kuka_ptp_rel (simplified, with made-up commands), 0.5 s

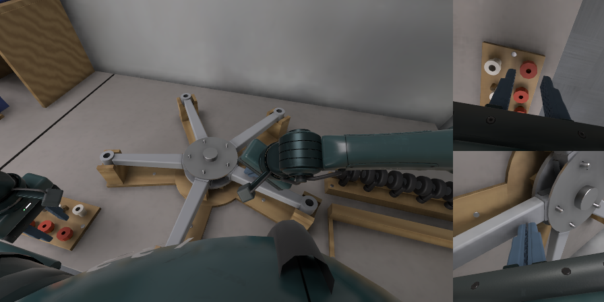R joints 86 22 -105 115 -129 59 -58, 412 41 102, 37 37 -85, 17 88 45, 2. L joints 79 120 -107 138 73 -68 110, 179 429 74, 1 0 -100, -100 1 -1, 37. Torso joints 403. Base. Head 15 49. Camera 102 20 528, 63 17 -75, 26 -97 0

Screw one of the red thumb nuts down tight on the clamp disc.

R: PTP_REL {A1 0.03, A2 -0.04, A3 0.02, A4 -0.01, A5 0.06, A6 0.03, A7 -0.01}
R: GRIP(6.5)
L: PTP_REL {A1 -0.39, A2 -0.86, A3 -1.00, A4 -0.55, A5 -1.05, A6 0.96, A7 0.91}
